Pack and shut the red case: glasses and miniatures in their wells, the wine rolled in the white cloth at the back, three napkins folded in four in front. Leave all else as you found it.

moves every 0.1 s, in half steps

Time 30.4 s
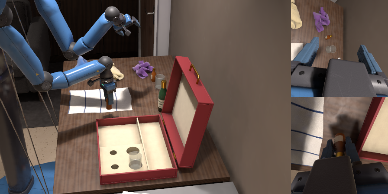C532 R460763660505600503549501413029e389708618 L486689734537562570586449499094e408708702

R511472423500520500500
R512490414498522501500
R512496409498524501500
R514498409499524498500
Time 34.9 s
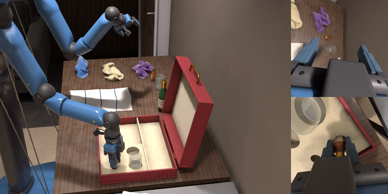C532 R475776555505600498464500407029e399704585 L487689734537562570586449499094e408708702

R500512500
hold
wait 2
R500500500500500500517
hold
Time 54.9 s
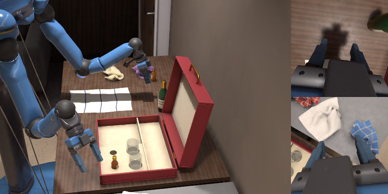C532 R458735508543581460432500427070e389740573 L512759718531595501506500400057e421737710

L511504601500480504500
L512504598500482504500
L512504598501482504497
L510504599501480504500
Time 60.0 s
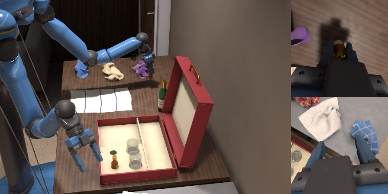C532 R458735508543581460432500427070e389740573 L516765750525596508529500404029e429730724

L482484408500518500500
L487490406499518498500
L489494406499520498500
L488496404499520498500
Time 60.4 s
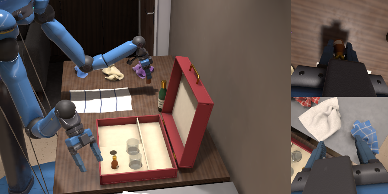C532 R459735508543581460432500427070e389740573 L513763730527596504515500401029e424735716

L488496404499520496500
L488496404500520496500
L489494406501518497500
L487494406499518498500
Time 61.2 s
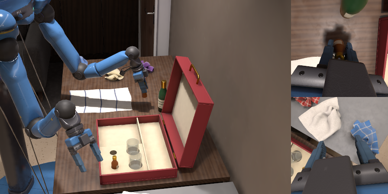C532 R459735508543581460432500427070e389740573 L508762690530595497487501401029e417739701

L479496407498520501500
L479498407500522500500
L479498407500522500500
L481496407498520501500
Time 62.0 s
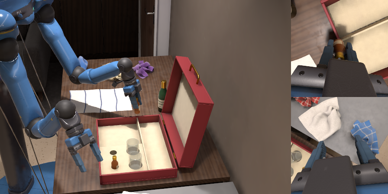C532 R459735508543581460432500427070e389740573 L497761646527595487456501410029e416737687

L467498410501520502500
L465498411501518502500
L464498413501518502500
L464498413501520502500
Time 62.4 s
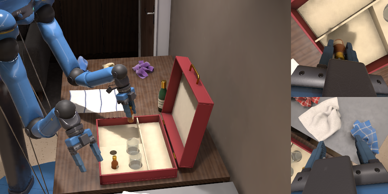C532 R459735508543581460432500427070e389740573 L491761629524596485445501417029e415735679

L463498411501520502500
L463500411501518502500
L464500413499518503500
L464500413499518503500
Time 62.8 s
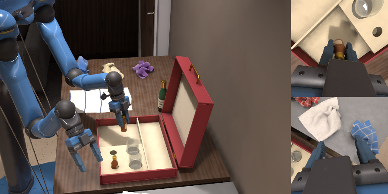C532 R458735508543581460432500427070e389740573 L482761607520596482432500427029e415731670

L464500413501518502500
L466500412501518502500
L470504411501516502500
L473510414501514502500
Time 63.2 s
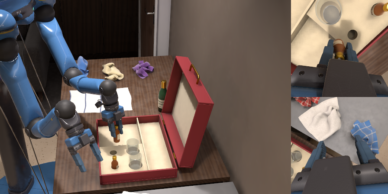C532 R458735508543581460432500427070e389740573 L475762590516597481424500435029e415725660

L476516421501512502500
L484522448501508502500
L493524477
L500514494
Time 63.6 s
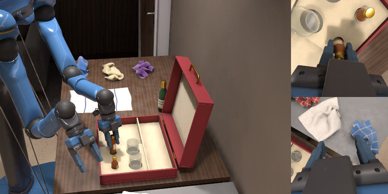C532 R458735508543581460432500427070e389740573 L472767577514597481420500440029e416719652

L500504500
hold
hold
L500502500
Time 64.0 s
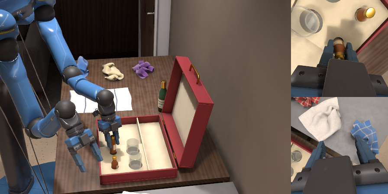C532 R458735508543581460432500427070e389740573 L472767577514597481420500440029e416719652

L501506502
L501508502
L501508502
L500506500
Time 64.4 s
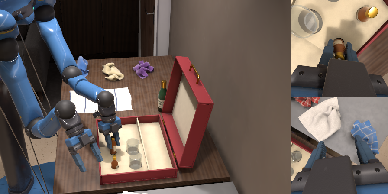C532 R459735508543581460432500427070e389740573 L472769577514597481420500440029e416719652

L500506500
L500506500
L500506500
hold
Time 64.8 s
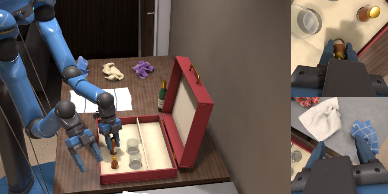C532 R458735508543581460432500427070e389740573 L472771577514597481420500440029e416719652

hold
hold
L498506501
L498512501
L500514500
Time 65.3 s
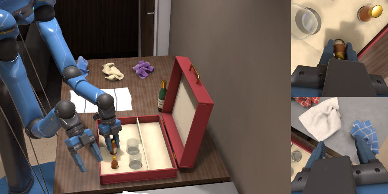C532 R458735508543581460432500427070e389740573 L472772577514597481420500440029e416719653

L500512500
L500510500
L498512501
L498512501
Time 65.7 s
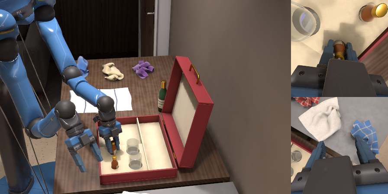C532 R459735508543581460432500427070e389740573 L472775577514597481420500440029e416719653

L500512500
hold
hold
hold
L499500503500500500516
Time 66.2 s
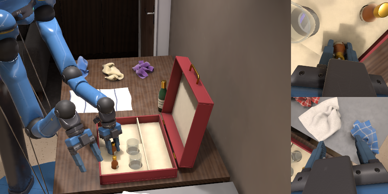C532 R459735508543581460432500427070e389740573 L472777577514597481420500440029e416719653

hold
hold
hold
hold
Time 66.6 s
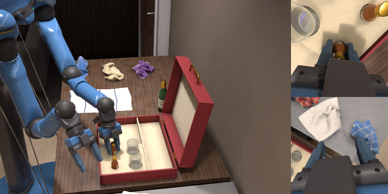C532 R458735508543581460432500427070e389740573 L472777578514597481420500440035e416719653

hold
hold
hold
L497478503
L495454508
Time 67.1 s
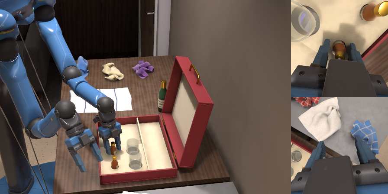C532 R459735508543581460432500427070e389740573 L472775578514597481420500440045e415720653

L493434516
L495428526500500500504
L507438540497496497500
L523456553493490492510
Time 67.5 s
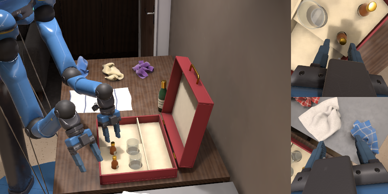C532 R458735508543581460432500427070e389740573 L471762582515597480421500439045e414723657

L536474570492484490500
L544484580489482489515
L547490583489482489500
L549490582489484489521
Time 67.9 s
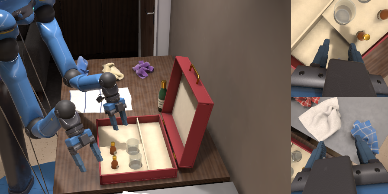C532 R459735508543581460432500427070e389740573 L479757597525594475428501430046e413731668

L548490580489484489500
L546490581491482488505
L543492584490482487500
L540494585490482485503
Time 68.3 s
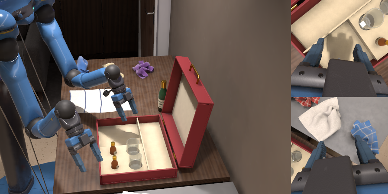C532 R459735508543581460432500427070e389740573 L491754618538588471439500421071e411737679

L536496587490480485500
L533498590492480484503
L529502592493480481500
L527502592493478481503
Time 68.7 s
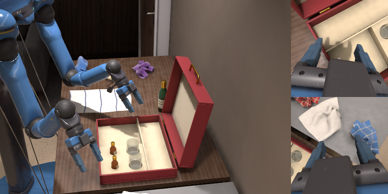C532 R458735508543581460432500427070e389740573 L498754635551581472450501413077e405743690

L527500591493478483500
L528500590493478481503
L529504592493478481500
L529506592493478481500
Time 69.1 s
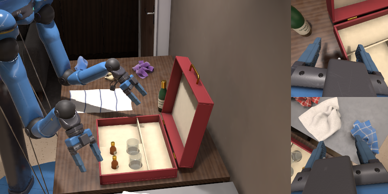C532 R458735508543581460432500427070e389740573 L505754658567571478467501406083e398746698

L531512586493478481500
L534520581494478479500
L535532574496478478500
L536540565496478478503
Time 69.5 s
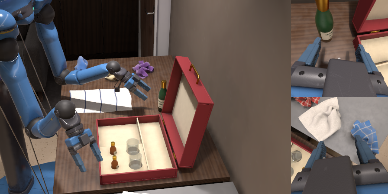C532 R458735508543581460432500427070e389740573 L512759676580559487483500401083e391748703

L530534550497482482500
L520524535499488487500
L511512517
hold
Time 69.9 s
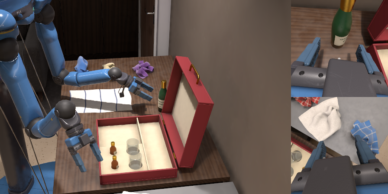C532 R459735508543581460432500427070e389740573 L517765684586550494493500400086e389748704

hold
hold
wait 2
L513508499500498500497
L529516497500498500495
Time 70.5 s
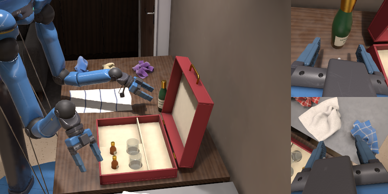C532 R458735508543581460432500427070e389740573 L518765684586550494493500400086e390748704

L543522496500500500500
L554526496
L558530495
L556528495500500500497
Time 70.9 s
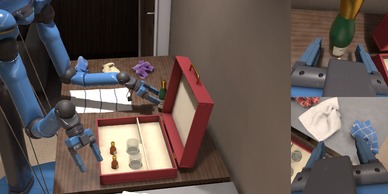C532 R458735508543581460432500427070e389740573 L528770683586550494493500400081e400746702

L543522496
L529514497
L513506499
hold
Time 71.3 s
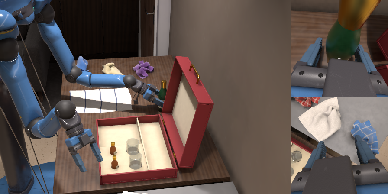C532 R459735508543581460432500427070e389740573 L536775683586550494493500400078e407743701

hold
L499498498500500500460
L499500498500500500460
L500500500500500500460
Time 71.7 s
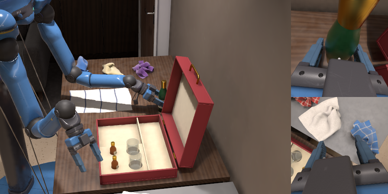C532 R458735508543581460432500427070e389740573 L536775683586550494493500400066e407744701

L500500500500500500460
L500498500500500500460
L500498500500500500490
L500498500500500500490
L500498500500500500490
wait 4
R500496500 L500494500
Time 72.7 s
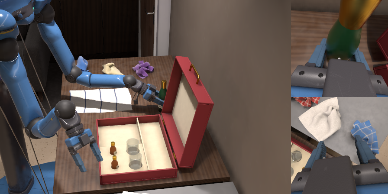C532 R459735508543581460432500427070e389740573 L536775683586550494493500400057e407743701

R500484500e500484500 L500482500e500484500
R500466500e500466500 L500464500e500466500
R498452501e502456499 L498450501e500458500
R496448501e503456497 L496444500e498460501
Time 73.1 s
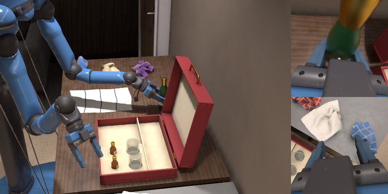C532 R459729508543581460432500427070e390734572 L537768683586551494493500400057e407738701

R497452499e501458497 L497448499e498460501
R499458498e500458500 L500454500e500460500
R500460500e500460500 L500456500e498460501
R498462501e499462503 L500460500e498460501
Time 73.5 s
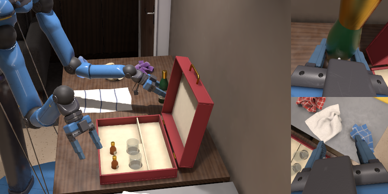C532 R459719508543581460432500427070e390725572 L537758683586551494493500400057e407729701

R498472501e494464507 L498470501e498460501
hold
hold
hold
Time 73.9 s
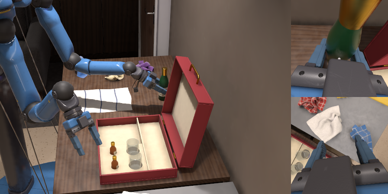C532 R458716508543581460432500427070e389720573 L536755683586551494493500400057e407723701

hold
hold
L482494503494496502500
L464494507490490508500
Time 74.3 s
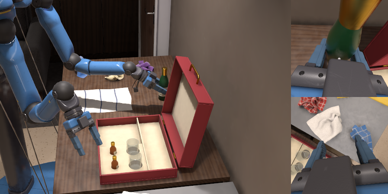C532 R459716508543581460432500427070e389720573 L536755683586551495494500400057e406724701

L448496509487486511500
L438496511484482515500
L432498512483482517500
L432498512481480518500
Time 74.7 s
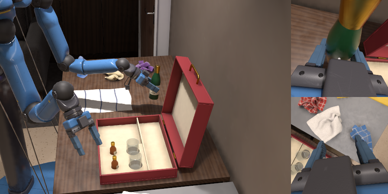C532 R459715508543581460432500427070e389720573 L524754685581559498506489401057e398727702

L436498512481480518500
L440500512482480515500
L445502513482480515500
L449504511481480518500
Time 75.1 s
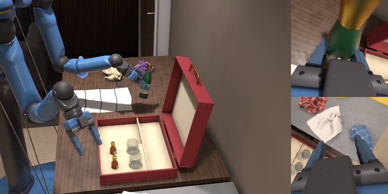C532 R459715508543581460432500427070e389720573 L511755687573569501523477405057e390728704

L455504511481480518500
L458508512483480517500
L459508511481482518500
L461506511481482518500
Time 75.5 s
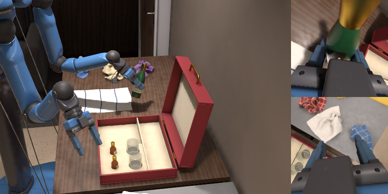C532 R459715508543581460432500427070e389720573 L500757690561579500542467415057e387729705

L461506509483480517500
L459506510483480517500
L459506510481480518500
L461506509481480516500
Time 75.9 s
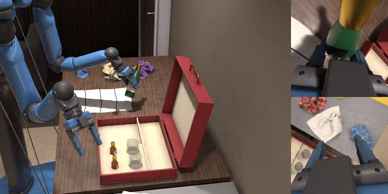C532 R459715508543581460432500427070e389720573 L491759692550586497559463428057e385729706

L461506509482482515500
L461506509483482517500
L461504509483480517500
L461504509483480517500
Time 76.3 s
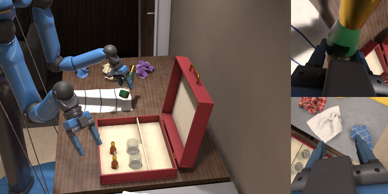C532 R459715508543581460432500427070e389720573 L483761694540591491573463443057e383729706

L460504507483482517500
L460504507481482518500
L460506507481482518500
L462508508482480515500
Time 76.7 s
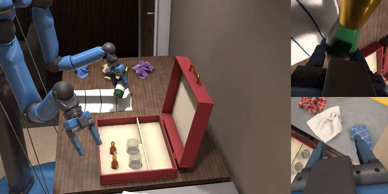C532 R459715508543581460432500427070e389720573 L474762696529594483585466459057e380730707

L464510507482480515500
L462510506483482517500
L462514506483482517500
L464516506481480518500
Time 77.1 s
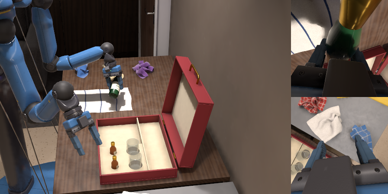C532 R459715508543581460432500427070e389720573 L466766697520594473594473477057e377730707

L464516506481480518500
L464516506483482517500
L464516506483482517500
L464516507483482517500
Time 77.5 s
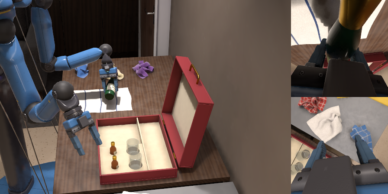C532 R459715508543581460432500427070e389720573 L459769698513592464598483492057e373730707

L464518507483480517500
L465520505482482515500
L467528502486486514500
L468536502489488511500
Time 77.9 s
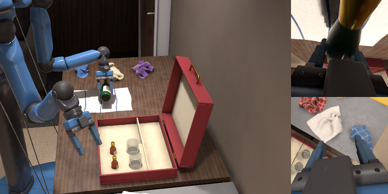C532 R459715508543581460432500427070e389720573 L451775700507588452600497509057e370730706

L477538501
L486532501
L491518499
hold
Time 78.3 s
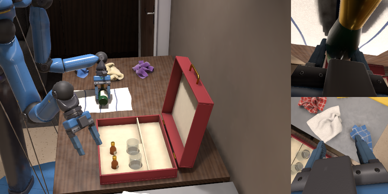C532 R459715508543581460432500427070e389720573 L447783699507586450599499512057e367729705

L500498500
hold
hold
L501502502
L501506502
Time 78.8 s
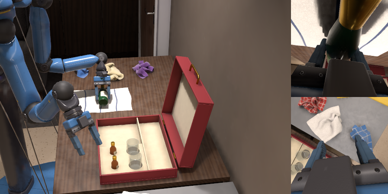C532 R459715508543581460432500427070e389720573 L447783699507587450599499512057e367729705

L500508500
L498506501
L498504501
L498504501
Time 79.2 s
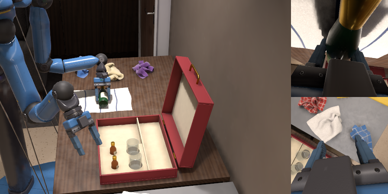C532 R459715508543581460432500427070e389720573 L447785699507587450599499512057e367729705

L500502500
hold
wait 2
L498498501
L498500501
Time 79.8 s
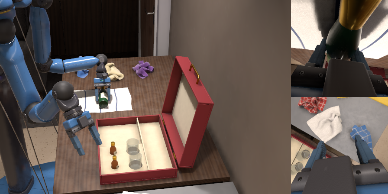C532 R459715508543581460432500427070e389720573 L447786699507587450599499512057e367729705

hold
L500500500
hold
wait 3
L498500501
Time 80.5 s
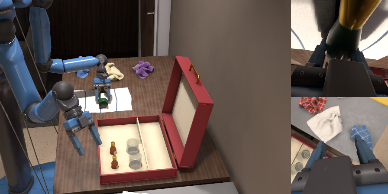C532 R459715508543581460432500427070e389720573 L447786699507587450599499512057e367729705

hold
L500500500
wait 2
L500502500500500500510
hold
L500502500501500502505
